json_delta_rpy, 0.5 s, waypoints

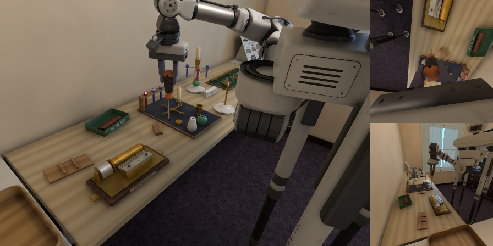R 537 -178 1081, 1 -9 -100, 99 12 0, 31. Base. Camera 277 458 1348, 25 -81 -54, -95 -32 5

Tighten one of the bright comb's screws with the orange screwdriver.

{"arm": {"position": {"x": 23.8, "y": 113.5, "z": -0.9}, "rotation": {"roll": 3.6, "pitch": 0.8, "yaw": 52.1}, "grip": 0.00}, "base": {"forward": -0.1, "left": 0.0, "turn_left": 0.0}}
